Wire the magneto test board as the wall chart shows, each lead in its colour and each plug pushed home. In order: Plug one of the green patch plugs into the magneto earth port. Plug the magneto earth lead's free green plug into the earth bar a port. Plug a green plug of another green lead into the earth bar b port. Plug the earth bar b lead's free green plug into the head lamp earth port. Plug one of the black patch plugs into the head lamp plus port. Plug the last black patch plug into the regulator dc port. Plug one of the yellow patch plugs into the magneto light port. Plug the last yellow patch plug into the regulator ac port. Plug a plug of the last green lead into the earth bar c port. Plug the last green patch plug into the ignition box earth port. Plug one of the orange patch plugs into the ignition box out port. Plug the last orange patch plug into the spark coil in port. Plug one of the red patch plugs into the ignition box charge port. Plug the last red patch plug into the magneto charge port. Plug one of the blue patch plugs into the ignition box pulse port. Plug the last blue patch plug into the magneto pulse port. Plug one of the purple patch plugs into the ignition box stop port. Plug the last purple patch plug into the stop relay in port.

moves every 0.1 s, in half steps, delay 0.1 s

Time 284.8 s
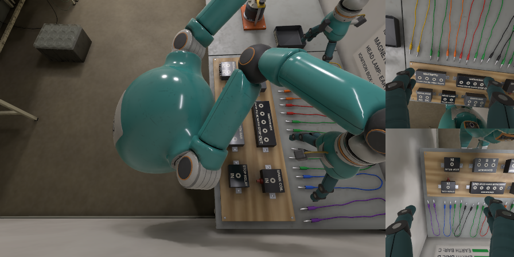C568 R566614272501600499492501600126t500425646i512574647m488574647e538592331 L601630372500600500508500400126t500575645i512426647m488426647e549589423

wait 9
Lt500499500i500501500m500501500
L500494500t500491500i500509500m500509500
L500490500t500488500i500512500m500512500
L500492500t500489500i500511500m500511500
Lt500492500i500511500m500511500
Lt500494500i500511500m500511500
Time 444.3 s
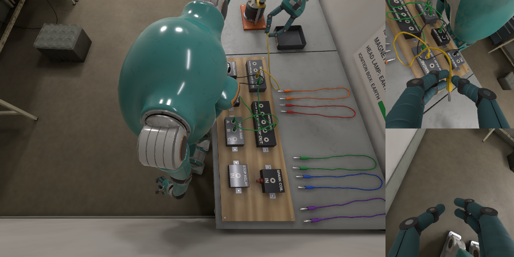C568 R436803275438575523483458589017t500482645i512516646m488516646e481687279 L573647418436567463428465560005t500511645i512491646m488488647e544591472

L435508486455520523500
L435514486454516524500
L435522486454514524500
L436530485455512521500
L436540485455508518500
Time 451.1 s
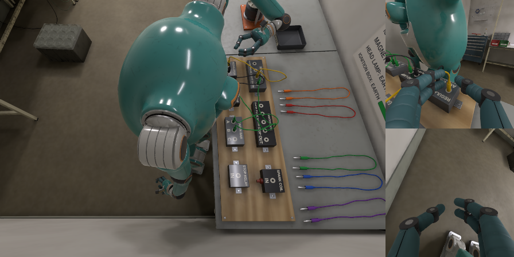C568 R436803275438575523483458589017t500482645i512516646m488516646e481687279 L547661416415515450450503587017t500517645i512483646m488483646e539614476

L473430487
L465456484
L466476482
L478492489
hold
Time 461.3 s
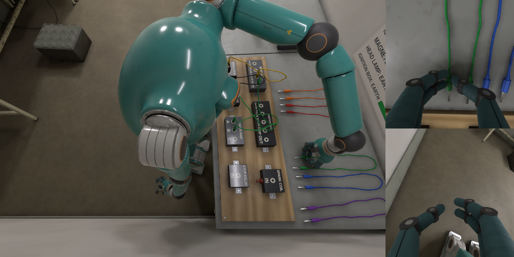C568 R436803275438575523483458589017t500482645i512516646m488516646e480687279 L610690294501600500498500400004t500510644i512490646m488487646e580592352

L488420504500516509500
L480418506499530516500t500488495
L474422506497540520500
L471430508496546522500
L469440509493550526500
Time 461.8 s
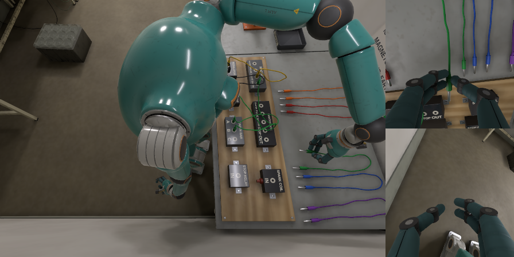C568 R436803275438575523483458589017t500482645i512516646m488516646e480687278 L605669295489599500474497403005t500510645i512490646m488487646e582581359

L468450507491550527500
L466456508487552527500
L463462510484552526500
L463468512482552527500
L463470510480552526500
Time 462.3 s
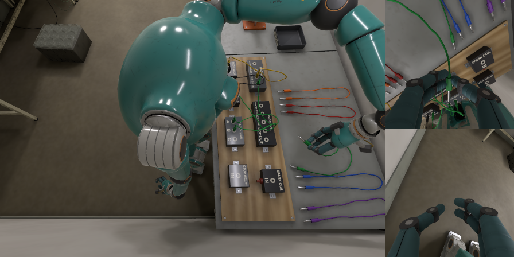C568 R436803275438575523483458589017t500482645i512516646m488516646e480687278 L596657297468595499439479424005t500510645i512490646m488487646e585582364

L463476510476550528500
L460478509473550527500
L461482511472548528500
L461486511469546527500
L458490510466544526500
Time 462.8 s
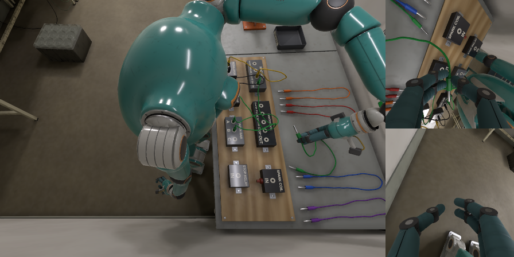C568 R436803275438575523483458589017t500482645i512516646m488516646e480687278 L584649300443582499421445472005t500510645i512490646m488487646e589589369

L458490510464544527500
L459494512463542528500
L459498512460540527500e508538516
L456500511456538527500e507540519
L456502511456534527500e506544517
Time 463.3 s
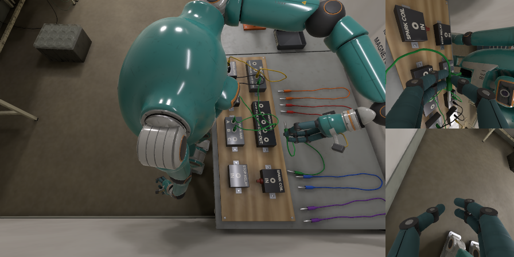C568 R436803275438575523483458589017t500482645i512516646m488516646e480687279 L572646304424564500438426525005t500510645i512490646m488487646e591599374

L456506511456532527500
L456508511453530526500
L456510511451528527500
L456514511451524527500
L456518511448522526500e493562517
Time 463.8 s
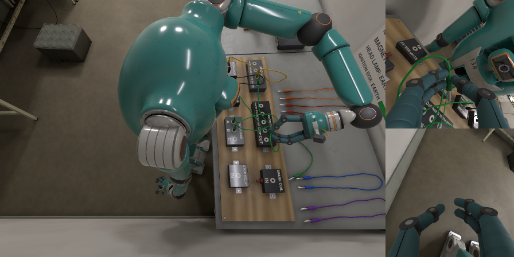C568 R436803275438575523483458589017t500482645i512516646m488516646e480687279 L560648307409542499470436571005t500510645i512490646m488487646e591615379

L454522512448520526500
L454526510448516526500
L458528510452512525500
L474518506467508515500
L490506503
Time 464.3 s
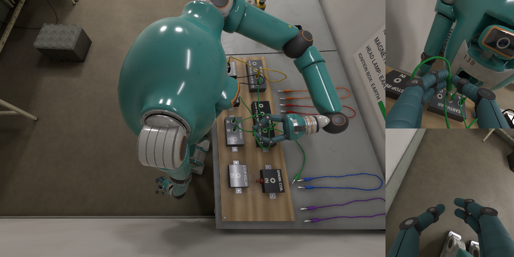C568 R436803275438575523483458589017t500482645i512516646m488516646e480687279 L549653310402519499493471596005t500510645i512490646m488487646e587632383

hold
hold
hold
hold
hold
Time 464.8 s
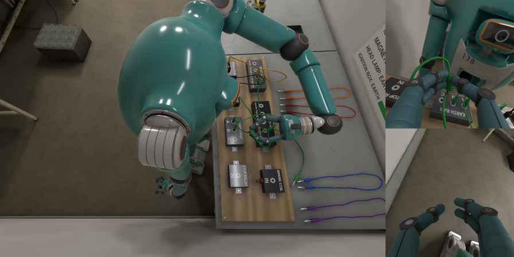C568 R436803275438575523483458589017t500482645i512516646m488516646e480687279 L548653310402519499494474596005t500510645i512490646m488487646e587632383

L482518505480502510500
L464536509461506520500e476558510
L461544511458506519500e472562507
L466538508465504515500e473552505
L474536506479502511500e477538503
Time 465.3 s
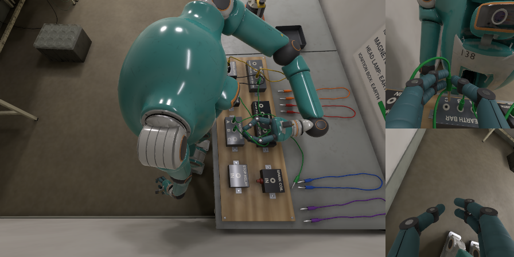C568 R436803275438575523483458589017t500482645i512516646m488516646e481687279 L542660312400507499499498600005t500510645i512490646m488487646e582644384

L480534506489500505500
L488520504
hold
hold
hold
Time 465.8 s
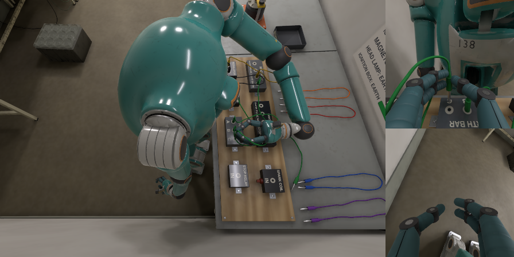C568 R436803275438575523483458589017t500482645i512516646m488516646e480687279 L538665312400503499499506600005t500510645i512490646m488487646e580648385

hold
hold
hold
hold
hold
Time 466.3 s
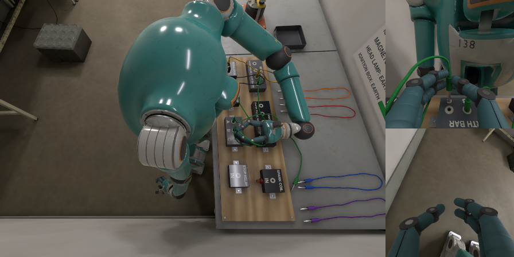C568 R436803275438575523483458589017t500482645i512516646m488516646e480687279 L538665312400503499499505600005t500510645i512490646m488487646e580648385

hold
hold
hold
hold
hold
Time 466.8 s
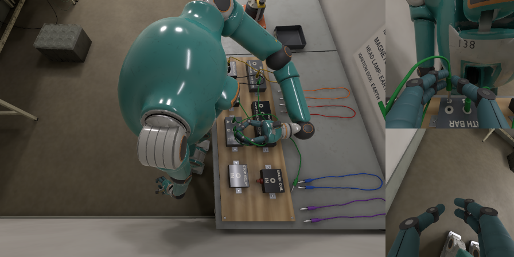C568 R436803275438575523483458589017t500482645i512516646m488516646e480687279 L538665312400503499499505600005t500510645i512490646m488487646e580648385

hold
hold
hold
hold
hold
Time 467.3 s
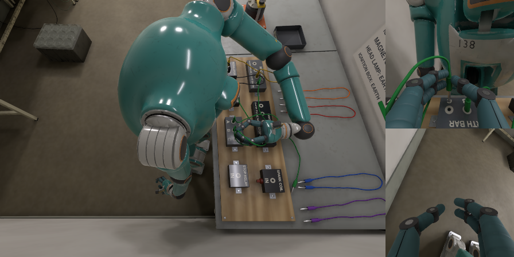C568 R436803275438575523483458589017t500482645i512516646m488516646e480687279 L538665312400503499499505600005t500510645i512490646m488487646e580648385

hold
hold
hold
hold
hold
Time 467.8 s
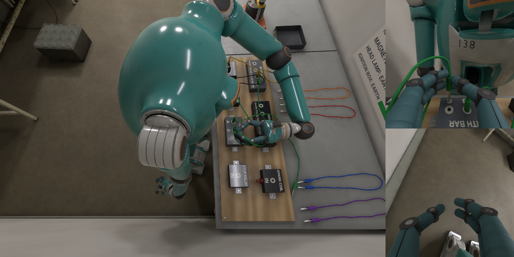C568 R436803275438575523483458589017t500482645i512516646m488516646e480687279 L538665312400503499499505600005t500510645i512490646m488487646e580648385

hold
hold
hold
hold
L504516500498500501500
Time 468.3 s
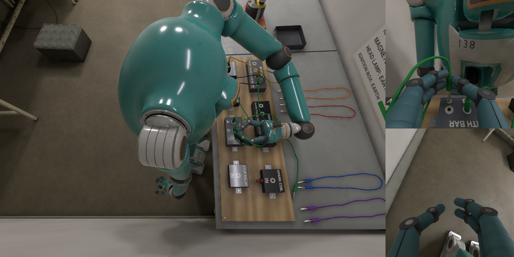C568 R436803275438575523483458589017t500482645i512516646m488516646e480687279 L538665312400503499499505600005t500510645i512490646m488487646e580648385

L507530501496502502500
L500528500
L493520499
L491514500
L496512500
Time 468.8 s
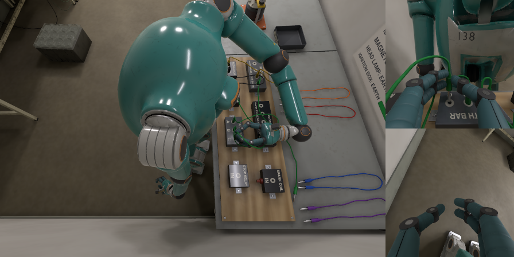C568 R436803275438575523483458589017t500482645i512516646m488516646e480687279 L538671312400502500500507600005t500510645i512490646m488487646e578650383

L504512500
L512514501
L509514500t500491496i500507497m500509497
L504514500t500495498i500503499m500505498
L498512501501500497500
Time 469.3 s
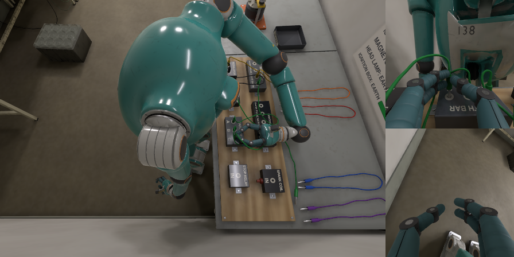C568 R436803275438575523483458589017t500482645i512516646m488516646e480687279 L539674312400502500500507600000t500506643i512493645m488490646e576651381

L494510501500500496500t500500501m500502500
L493510504502500495500
L493510504502500495500
L492510502502500495500i500502500
hold
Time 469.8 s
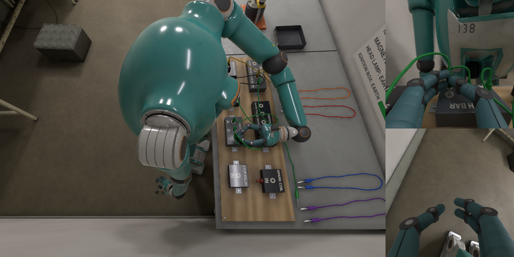C568 R436803275438575523483458589017t500482645i512516646m488516646e480687279 L540675312400504499499508600000t500505643i512492645m488490646e577651382

hold
hold
hold
hold
hold
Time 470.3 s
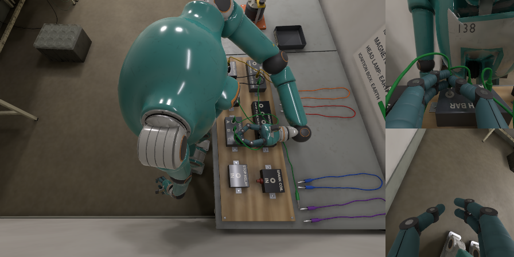C568 R436803275438575523483458589017t500482645i512516646m488516646e480687279 L540674312400504499499508600000t500506643i512493645m488490646e577651382

L492510502t500499500m500503499
L496504500t500501500i500501500m500502499
L500500500500500500500t500507501i500496500m500497500
L500498500t500512502i500491501m500493501
Lt500512502i500490501m500492501
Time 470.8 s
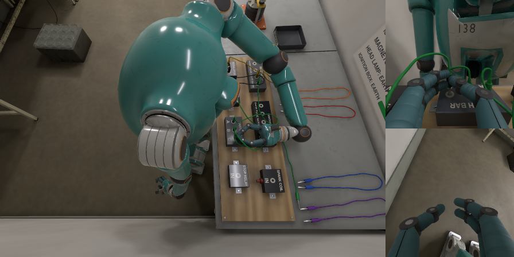C568 R436803275438575523483458589017t500482645i512516646m488516646e480687279 L540674312400504499499508600002t500509644i512491645m488489646e577651382

Lt500508501i500492501m500493500
Lm500496500
Lm500498500
hold
hold
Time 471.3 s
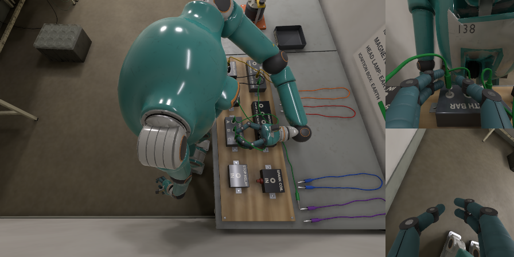C568 R436803275438575523483458589017t500482645i512516646m488516646e481687279 L540674312400504499499508600020t500519645i512482647m488482646e577651382

L492500497503500496500t500498499i500502499m500501499
L487498496504500495500t500492497i500507498m500506498
L489498497503502496500t500496500i500505500m500504500
L497500499
Lt500499502i500503501m500502501
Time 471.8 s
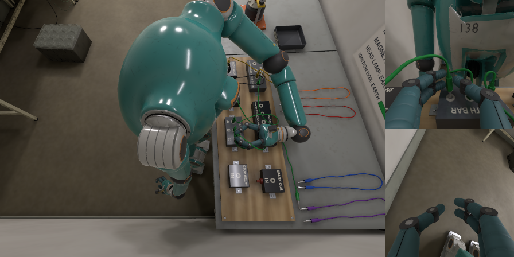C568 R436803275438575523483458589017t500482645i512516646m488516646e480687279 L538674312400507500500506600011t500515645i512486646m488486646e577650382

Lt500497501i500504500m500503501
Lt500496500i500505500m500504500
Lt500501500i500502500m500499500
Lt500490496i500508497m500507497
Lt500481491i500514493m500514494
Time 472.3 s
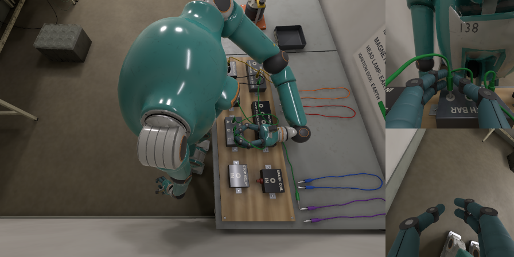C568 R436803275438575523483458589017t500482645i512516646m488516646e480687279 L538674312400507500500506600008t500514646i512489647m488488646e577650382

Lt500476487i500519491m500519492
Lt500477488
hold
hold
Lm500517492
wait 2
L501500502496500505500t500474485i500521490m500521490
L504500503493500508500t500473484i500522489
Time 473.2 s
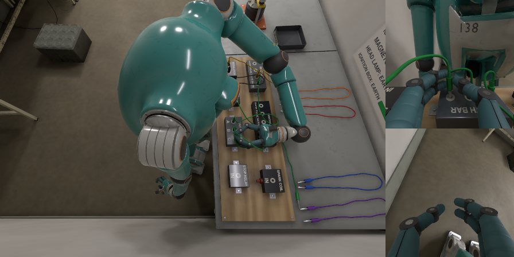C568 R436803275438575523483458589017t500482645i512516646m488516646e480687279 L538674312400507500500506600005t500512645i512490646m488489646e577651382

L501502502m500522490
L498504501t500473484
L500504500
L501504502
L499506503
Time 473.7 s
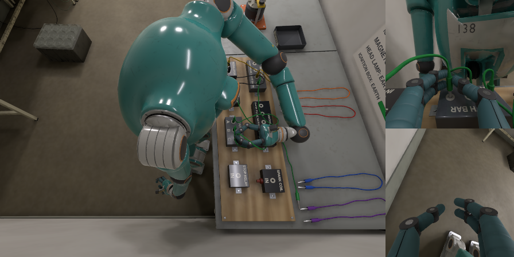C568 R436803275438575523483458589017t500482645i512516646m488516646e480687279 L538674312400503500500509600005t500511645i512490646m488489646e576652382

hold
L498506501
L498508501500500500500
hold
L498508501
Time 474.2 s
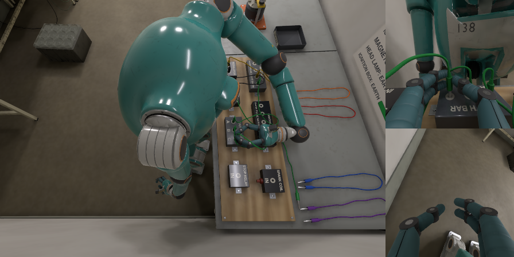C568 R436803275438575523483458589017t500482645i512516646m488516646e480687279 L538675312400503500500509600005t500511645i512490646m488489646e576652382

hold
L499508503
hold
hold
L498502501
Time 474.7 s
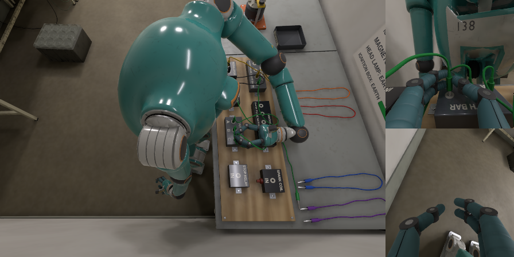C568 R436803275438575523483458589017t500482645i512516646m488516646e480687279 L538676313400503500500509600005t500511645i512490646m488489646e576652382

hold
hold
Lt500480490i500516493m500516493
Lt500494497i500504498m500505498
Lt500504500i500496500m500497500
